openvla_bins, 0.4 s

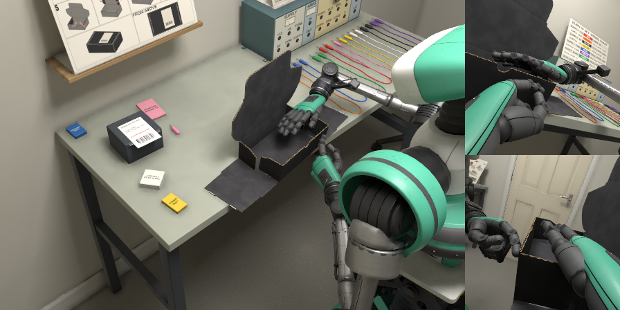R 226 -47 1504, -6 99 12, -67 5 -74, 30, tips 56 104 74, 27 143 97, 5 154 102, -17 145 98, -40 123 85. L 299 0 1458, 46 -36 81, 74 67 -12, 0, tips 33 -78 94, 29 -109 122, 5 -40 64, -10 -37 58, -21 -37 55. Base. Camera 1862, 0 -73 -68

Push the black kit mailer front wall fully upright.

124 133 136 146 115 144 77 128 128 128 128 128 128 128 128 128 128 128 128 128 128 128 128 128 128 128 128 128 0 128 128 128 128 127 128 128 128 128 128 128 128 128 128 128 128 128 128
